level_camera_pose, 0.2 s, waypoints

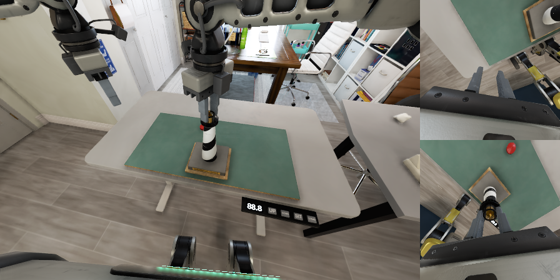R -2 234 296, 0 100 1, 66 0 75, 28. L -267 215 343, 0 100 0, 60 0 -80, 31. Base. Head 4 49. Camera 470, 0 75 66, 100 0 0
R500559324500600501566500575028 L433554336500600500560500420031 B500500500 E500500

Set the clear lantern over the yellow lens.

R500559324500600501566500575043 L437556338500600500566500425034
